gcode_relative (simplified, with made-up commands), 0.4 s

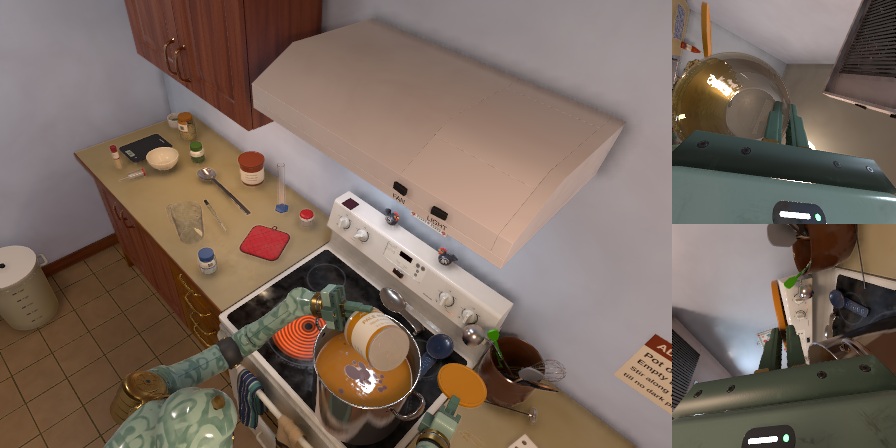R 579 -277 360, 95 19 -26, -26 -5 -97, 8. L 564 -1 454, 31 -87 39, 15 45 88, 7. Base. Camera 7 -360 1375, 54 48 -69, 71 -70 7

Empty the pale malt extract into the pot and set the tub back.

T1 G91 G1 X0.0 Y0.0 Z0.0 A0.0 B0.0 C0.0 S0.0
T2 G91 G1 X0.4 Y9.3 Z2.2 A-4.6 B1.6 C-0.1 S0.0
